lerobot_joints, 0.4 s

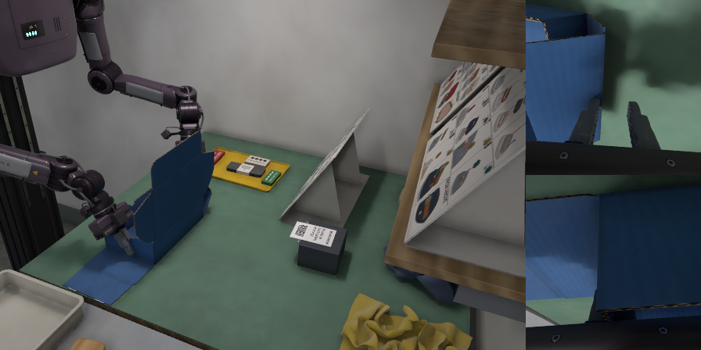R joints -12 13 -34 87 22 -40 20, 424 -121 27, 56 -2 -83, 3 100 0, 3. L joints -6 10 11 88 -65 -51 54, 425 209 81, 25 -36 -90, 3 93 -37, 32. Torso joints 932. Base. Camera 1091 -860 823, -32 80 -50, 92 39 4
{"right_j1.pos": -12.2, "right_j2.pos": 12.6, "right_j3.pos": -33.9, "right_j4.pos": 86.8, "right_j5.pos": 22.1, "right_j6.pos": -40.1, "right_j7.pos": 19.9, "right_grip.pos": 3, "left_j1.pos": -6.4, "left_j2.pos": 10.3, "left_j3.pos": 11.1, "left_j4.pos": 87.8, "left_j5.pos": -64.6, "left_j6.pos": -51.0, "left_j7.pos": 54.5, "left_grip.pos": 29, "t1.pos": 931.8, "forward.pos": 0.0, "left.pos": 0.0, "turn_left.pos": 0.0}

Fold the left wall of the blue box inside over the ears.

{"right_j1.pos": -11.7, "right_j2.pos": 12.1, "right_j3.pos": -34.2, "right_j4.pos": 84.9, "right_j5.pos": 22.4, "right_j6.pos": -38.9, "right_j7.pos": 20.1, "right_grip.pos": 0, "left_j1.pos": -9.3, "left_j2.pos": 7.9, "left_j3.pos": 0.6, "left_j4.pos": 95.7, "left_j5.pos": -52.7, "left_j6.pos": -58.3, "left_j7.pos": 54.2, "left_grip.pos": 33, "t1.pos": 930.8, "forward.pos": 0.0, "left.pos": 0.0, "turn_left.pos": 0.0}
